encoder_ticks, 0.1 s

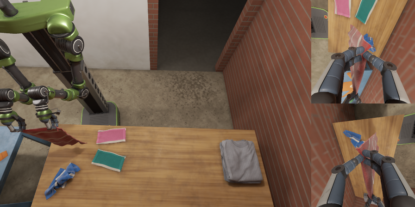R joints -16 12 143 -19 -100 -168, 493 -150 1309, 28 -1 -96, -95 13 -27, 0, tips 0 -6 146, 12 6 146, -12 7 147. L joints -30 16 136 -26 -99 -164, 501 53 1309, 27 -1 -96, 96 4 27, 0, tips 0 8 144, 12 -5 145, -12 -8 144. Torso joints 829. Base. Camera 920 632 2293, -45 6 -89, 13 99 0
1862,2180,3677,1831,906,132,0,0,-6,146,12,6,146,-12,7,147,1703,2231,3593,1749,919,179,0,0,8,144,12,-5,145,-12,-8,144,829,0,0,2048

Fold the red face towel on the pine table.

1862,2180,3677,1830,906,132,0,0,21,128,12,-15,135,-12,-16,135,1703,2231,3593,1749,919,179,0,0,-16,130,12,13,136,-12,8,137,829,0,0,2048
